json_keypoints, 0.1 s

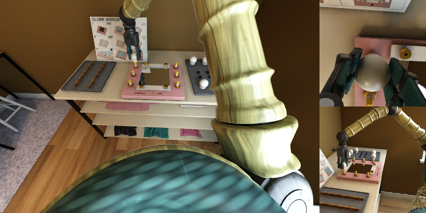R 898 -109 109, 1 0 -100, -57 -82 -1, 47. Base. Head -19 52. Camera 121 -25 521, 58 -20 -79, -33 -95 0
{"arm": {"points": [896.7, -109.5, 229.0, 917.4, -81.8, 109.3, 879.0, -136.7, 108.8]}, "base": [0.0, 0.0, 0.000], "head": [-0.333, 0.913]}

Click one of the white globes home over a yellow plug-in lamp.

{"arm": {"points": [891.7, -105.2, 226.1, 908.8, -81.9, 106.3, 876.9, -127.7, 105.9]}, "base": [-0.1, 0.0, 0.000], "head": [-0.332, 0.913]}
